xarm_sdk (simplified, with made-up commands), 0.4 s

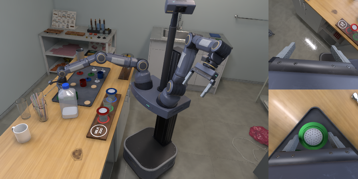R 676 -428 20, 14 1 -99, 6 -100 0, 89. L 274 457 470, 56 -4 -83, -8 -100 0, 110. Base. Camera 1010 888 992, -52 -63 -57, -80 60 6
right.set_servo_cartesian([675.8, -427.7, 20.4, 180.0, -8.0, 3.6])
right.set_gripper_position(686)
left.set_servo_cartesian([273.7, 457.4, 469.9, -179.7, -34.0, -4.8])
left.set_gripper_position(850)
base.move(0.0, 0.0, 0.0)

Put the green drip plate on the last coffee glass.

right.set_servo_cartesian([675.8, -428.1, 70.3, 180.0, -8.0, 3.6])
right.set_gripper_position(662)
left.set_servo_cartesian([273.7, 457.3, 470.0, -179.8, -34.0, -4.8])
